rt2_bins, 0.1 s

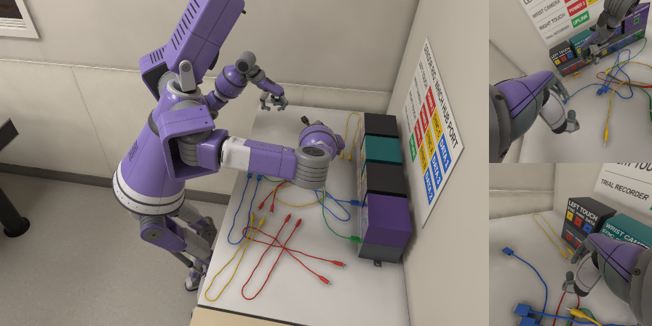R 558 -56 88, 0 33 -94, 100 0 0, 10, tips 17 29 106, 18 65 107, 7 43 74, -10 40 66. L 421 153 169, -2 -17 -98, -89 45 -7, 14, tips 17 -26 107, 17 -68 108, 6 -43 74, -10 -40 66. Base. Camera -40 -968 1041, 20 69 -69, 95 -31 -3

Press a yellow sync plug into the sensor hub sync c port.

0 119 113 125 128 127 129 228 128 128 128 128 128 128 128 128 128 128 128 128 128 128 128 128 128 128 218 128 128 128 128 128 128 128 128 128 128 128 128 128 128 128
